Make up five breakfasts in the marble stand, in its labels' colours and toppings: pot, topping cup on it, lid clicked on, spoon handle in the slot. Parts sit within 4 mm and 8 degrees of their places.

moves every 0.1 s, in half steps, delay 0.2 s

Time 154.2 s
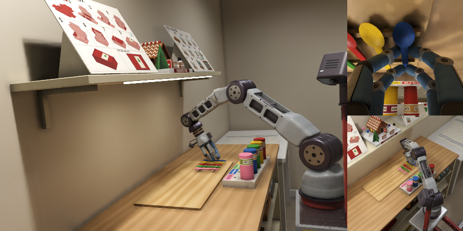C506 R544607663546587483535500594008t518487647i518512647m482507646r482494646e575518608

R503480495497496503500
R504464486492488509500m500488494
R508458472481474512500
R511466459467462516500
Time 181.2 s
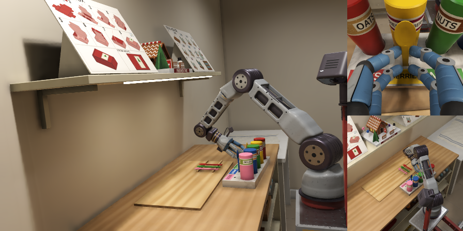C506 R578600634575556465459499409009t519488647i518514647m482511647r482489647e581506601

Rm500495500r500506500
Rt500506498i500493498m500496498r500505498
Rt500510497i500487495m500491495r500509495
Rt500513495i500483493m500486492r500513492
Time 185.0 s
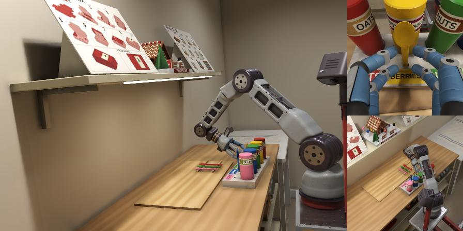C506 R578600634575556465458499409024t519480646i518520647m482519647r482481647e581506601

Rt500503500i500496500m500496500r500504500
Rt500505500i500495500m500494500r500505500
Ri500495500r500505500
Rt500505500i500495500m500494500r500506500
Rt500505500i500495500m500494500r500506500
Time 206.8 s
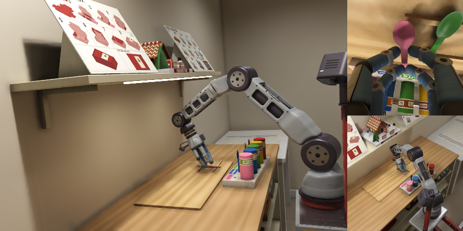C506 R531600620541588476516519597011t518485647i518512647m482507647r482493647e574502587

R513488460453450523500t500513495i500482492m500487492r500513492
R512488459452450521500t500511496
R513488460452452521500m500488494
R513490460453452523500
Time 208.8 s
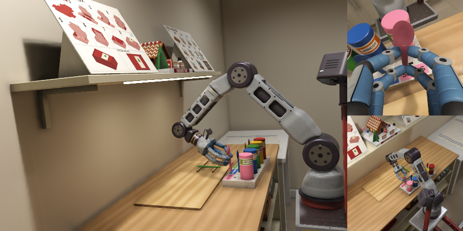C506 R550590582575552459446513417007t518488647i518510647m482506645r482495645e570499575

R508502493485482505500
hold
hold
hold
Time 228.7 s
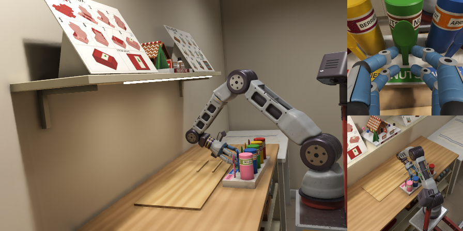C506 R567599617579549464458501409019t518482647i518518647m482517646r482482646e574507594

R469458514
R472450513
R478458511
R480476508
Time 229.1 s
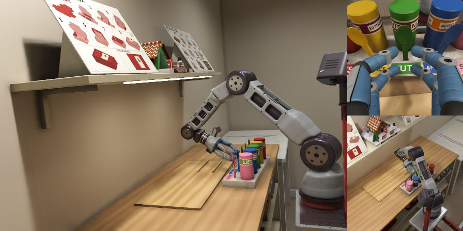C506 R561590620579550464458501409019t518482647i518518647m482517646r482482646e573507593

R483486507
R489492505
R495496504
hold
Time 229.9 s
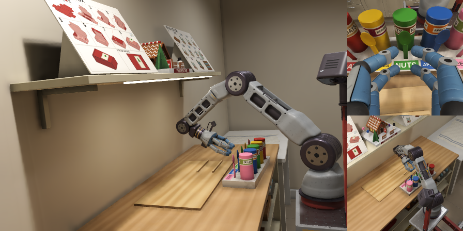C506 R558587622579549464458501409019t518482647i518518647m482517646r482482646e572508593

hold
hold
hold
hold
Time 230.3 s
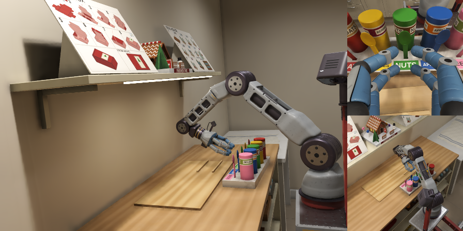C506 R558587622579549464458501409019t518482647i518518647m482517646r482482646e572508593

hold
hold
hold
hold
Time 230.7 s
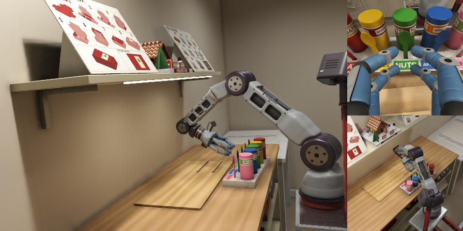C506 R558587622579549464458501409019t518482647i518518647m482517646r482482646e572508593

done
